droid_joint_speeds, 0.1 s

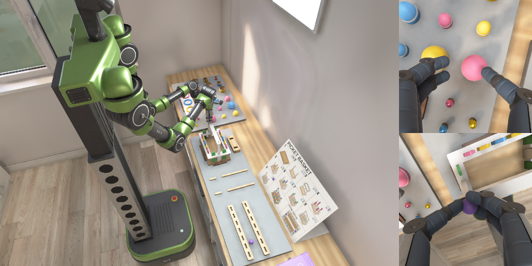R joints -43 23 83 19 -76 148, 477 182 970, -2 -8 -100, -25 -96 9, 7, tips 0 -10 142, 12 9 144, -12 18 146. L joints 27 0 92 40 -81 57, 530 367 867, 45 18 -87, 16 -98 -12, 43, tips 0 31 145, 12 -30 146, -12 -29 146. Torso joints 732. Base. Camera 178 -983 2070, 13 69 -71, 96 -26 -7

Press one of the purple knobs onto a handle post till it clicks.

[0.00, -0.01, 0.01, 0.00, 0.00, 0.01, 1.00, 0.000, 0.000, 0.000, 0.000, 0.000, 0.000, 0.000, 0.000, 0.000, 0.00, -0.01, 0.01, 0.00, 0.00, 0.00, 0.65, 0.000, 0.000, 0.000, 0.000, 0.000, 0.000, 0.000, 0.000, 0.000, 0.000, 0.000, 0.000, 0.00]
